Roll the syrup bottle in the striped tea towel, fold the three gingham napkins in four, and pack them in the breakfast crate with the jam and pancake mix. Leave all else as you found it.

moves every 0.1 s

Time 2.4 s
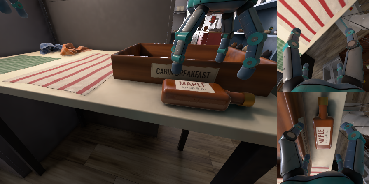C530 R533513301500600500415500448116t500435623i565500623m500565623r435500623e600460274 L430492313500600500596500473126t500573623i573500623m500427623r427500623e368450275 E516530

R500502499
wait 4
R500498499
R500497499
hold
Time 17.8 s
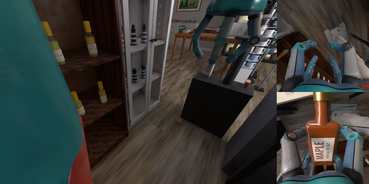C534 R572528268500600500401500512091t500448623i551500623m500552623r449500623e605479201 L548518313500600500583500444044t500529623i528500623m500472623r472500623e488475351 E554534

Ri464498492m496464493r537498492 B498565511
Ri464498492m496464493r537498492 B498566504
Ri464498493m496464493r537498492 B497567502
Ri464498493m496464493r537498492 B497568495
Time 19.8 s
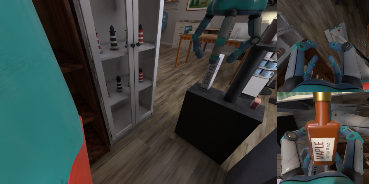C535 R572528267500600500401500512091t500448623i551500623m500552623r449500623e603479201 L548518313500600500582500443044t500529623i528500623m500472623r472500623e484475349 E554534

Ri465498493m496464493r537498492 B539557477
Ri465498493m496464493r537498492 L498498498 B530556477
Ri465498493m496464493r537498492 B521556477
Ri465498493m496464493r537498492 B510556476
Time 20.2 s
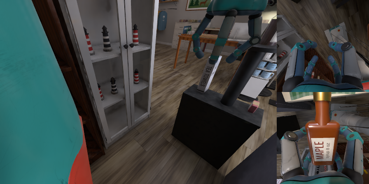C535 R572528267500600500401500512091t500448623i551500623m500552623r449500623e605479202 L548518313500600500582500443044t500529623i528500623m500472623r472500623e485475350 E554534

Ri465498493m496464493r537498492 B501556474
Ri465498493m496464493r537498492 B497556470
R500497497500501500500i465498493m496464493r537498492 B494554481
Ri465498493m496464493r537498492 B494551491
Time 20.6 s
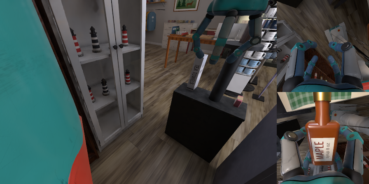C534 R572528268500600500401500513091t500448623i551500623m500552623r449500623e606479204 L548518313500600500582500443044t500529623i528500623m500472623r472500623e486475351 E554534

Ri465498493m496464493r537498492 B495551483
Ri465498493m496464493r537498492 B495551469
R501497497i465498493m496464493r537498492 B494550457
Ri465498493m496464493r537498492 L501498497 B493547461
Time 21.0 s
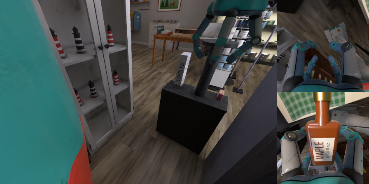C534 R573528267500600500401500513091t500448623i551500623m500552623r449500623e606480206 L548518313500600500582500443044t500529623i528500623m500472623r472500623e484475351 E554534

Ri465498493m496464493r537498492 L499499500 B493544465
Ri465498493m496464493r537498492 B494543457
R500498499i465498493m496464493r537498492 L500499499 B494541449
Ri465498493m496464493r537498492 B494539443
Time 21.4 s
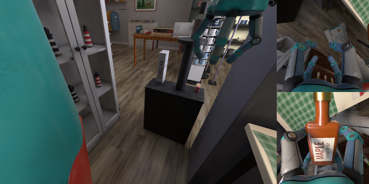C534 R573528267500600500401500513091t500448623i551500623m500552623r449500623e606480206 L548518312500600500582500443044t500529623i528500623m500472623r472500623e483475350 E554534

Ri465498493m496464493r537498492 B494536442
R498497500i465498493m496464493r537498492 B495533440
Ri465498493m496464493r537498492 L500499500 B496530433
R501497499i465498493m496464493r537498492 B497528426
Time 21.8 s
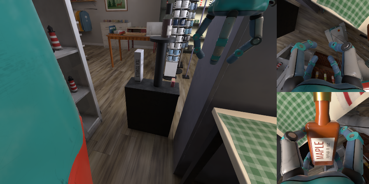C535 R573528267500600500401500513091t500448623i551500623m500552623r449500623e607480206 L548518312500600500582500443044t500529623i528500623m500472623r472500623e483475350 E554534

Ri465498493m496464493r537498492 B497525422
Ri465498493m496464493r537498492 B497522421
Ri465498493m496464493r537498492 B497518420
R500498499i465498493m496464493r537498492 L500499499 B498515419
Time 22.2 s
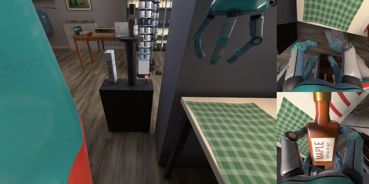C534 R573528267500600500401500513091t500448623i551500623m500552623r449500623e607480206 L548518312500600500582500443044t500529623i528500623m500472623r472500623e483475350 E554534

Ri465498493m496465493r537498492 B499513419
Ri465498493m496465493r537498492 B500510418
Ri465498493m496465493r537498492 B501507420
Ri465498493m496465493r537498492 B502504421
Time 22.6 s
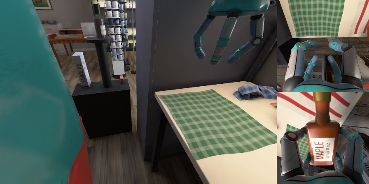C534 R573528267500600500401500513091t500448623i551500623m500552623r449500623e607480205 L548518312500600500582500443044t500529623i528500623m500472623r472500623e484475350 E554534

Ri465498493m496465493r537498492 B503502423
Ri465498493m496465493r537498492 B503500427
Ri465497493m496465493r537498492 B502497434
Ri465497493m496465493r537498492 B502495440
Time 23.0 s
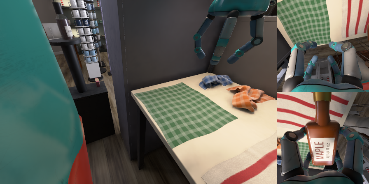C534 R573528267500600500401500513091t500448623i551500623m500552623r449500623e606480205 L548518312500600500582500443044t500529623i528500623m500472623r472500623e484475350 E554534

Ri465497493m496465493r537498492 B502492446
Ri466497493m496465493r537498492 B502490452
Ri466497493m496465493r537497492 B502488459
Ri466497493m496465493r537497492 B501486467
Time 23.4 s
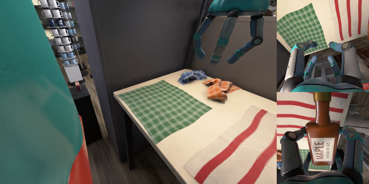C534 R573528267500600500401500513091t500448623i551500623m500552623r449500623e606480204 L548518312500600500582500443044t500529623i528500623m500472623r472500623e485475350 E554534

Ri466497493m495465493r537497492 B500485475
Ri466497493m495465493r537497492 L497498499 B500484480
Ri466497493m495465493r537497492 B499483485
Ri466497493m495465493r537497492 L498498499
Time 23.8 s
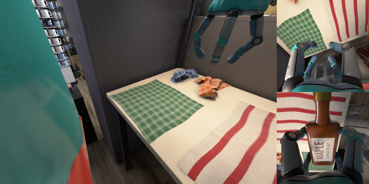C535 R573528267500600500401500513091t500448623i551500623m500552623r449500623e606480202 L548518312500600500582500443044t500529623i528500623m500472623r472500623e487475350 E554534

R498496500i466497493m495465493r537497492
Ri466497493m495465493r537497492
Ri466497493m495465493r537497492
Ri466497493m495465493r537497492
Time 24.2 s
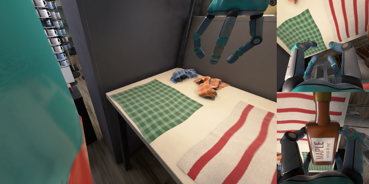C535 R573528267500600500401500513091t500448623i551500623m500552623r449500623e606479202 L548518312500600500582500443044t500529623i528500623m500472623r472500623e487475350 E554534

Ri466497493m495465493r537497492
Ri466497493m495465493r537497492
Ri466497493m495465493r537497492
Ri466497493m495465493r537497492
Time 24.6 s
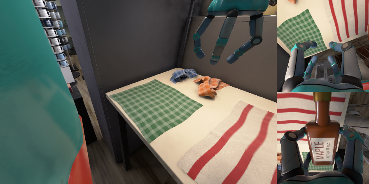C535 R573528267500600500401500513091t500448623i551500623m500552623r449500623e606479202 L548518312500600500582500443044t500529623i528500623m500472623r472500623e487475350 E554534

Ri466497493m495465493r537497492
Ri466497493m495465493r537497492 B500500500
Ri466497493m495465493r537497492 E489505
Ri466497493m495465493r537497492 E464514
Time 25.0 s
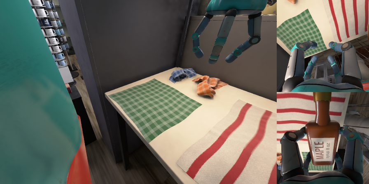C535 R572528269500600500401500511091t500448623i551500623m500552623r449500623e606479205 L546518313500600500584500445044t500529623i528500623m500472623r472500623e484475350 E553535

Ri466497493m495465493r537497492 E430528
Ri466497493m495465493r537497492 E398540
Ri466497493m495465493r537497492 E376549
Ri466497493m495465493r537497492 E368551
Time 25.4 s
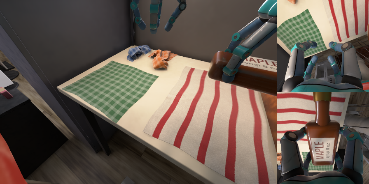C545 R549524295500600500405500469091t500448623i551500623m500552623r449500623e607476251 L507514325500600500599500484044t500529623i528500623m500472623r472500623e435471333 E529544

Ri466497493m495465493r537497492 E375548
Ri466497493m495465493r537497492 E397540
Ri466497493m495465493r537497492 E432527
Ri466497493m495465493r537497492
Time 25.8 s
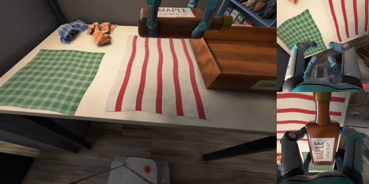C554 R518521310500600500426500433091t500448623i551500623m500552623r449500623e589472293 L468511320500600500597500526044t500529623i528500623m500472623r472500623e399468298 E505554

Ri466497493m495465493r537497492
Ri466497493m495465493r537497492
Ri466497493m495465493r537497492
Ri466497493m495465493r537497492
Ri466497493m495465493r537497492
Ri466497493m495465493r537497492
Ri466497493m495465493r537497492 B506500501
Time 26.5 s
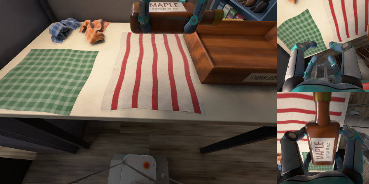C555 R516521310500600500428500431091t500448623i551500623m500552623r449500623e587472296 L466511319500600500596500529044t500529623i528500623m500472623r472500623e397468295 E503554

Ri466497493m495465493r537497492 B520500501
Ri466497493m495465493r537497492 B535500502
Rt500524497i466497493m495465493r537497492 B543501506
Ri466497493m495465493r537497492 B544501507
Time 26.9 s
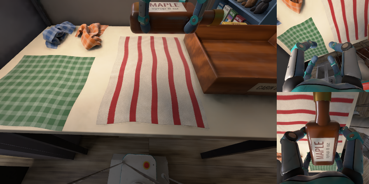C555 R516521310500600500428500431091t500448623i551500623m500552623r449500623e587472295 L466511319500600500596500529044t500529623i528500623m500472623r472500623e397468295 E503554

Ri466497493m495465493r537497492 B538501507
Ri466497493m495465493r537497492 B524501505
Ri466497493m495465493r537497492
Ri466497493m495465493r537497492
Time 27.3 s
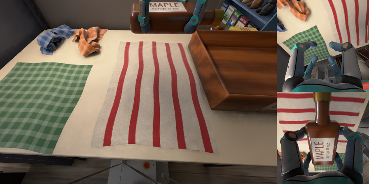C555 R516521310500600500428500431091t500448623i551500623m500552623r449500623e587472295 L466511319500600500596500529044t500529623i528500623m500472623r472500623e397467295 E503554

Ri466497493m495465493r537497492
Ri466497493m495465493r537497492
Ri466497493m495465493r537497492
Ri466497493m495465493r537497492
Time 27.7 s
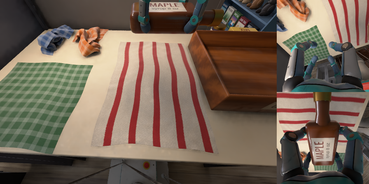C555 R516521310500600500428500431091t500448623i551500623m500552623r449500623e587472295 L466511319500600500596500529044t500529623i528500623m500472623r472500623e397468295 E503554

Ri466497493m495465493r537497492
Ri466497493m495465493r537497492
Ri466497493m495465493r537497492
Ri466497493m495465493r537497492
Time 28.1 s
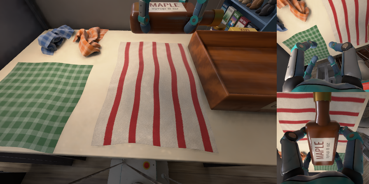C555 R516521310500600500428500431091t500448623i551500623m500552623r449500623e587472296 L466511319500600500596500529044t500529623i528500623m500472623r472500623e397468295 E503554

R500498500i466497493m495465493r537497492 L500499500 B500500500
R499500503i466497493m495465493r537497492 L501500503501501500500
R498505508i466497493m495465493r537497492 L501502508501502500500
R497509513i466497493m495465493r537497492 L502504513501503500500
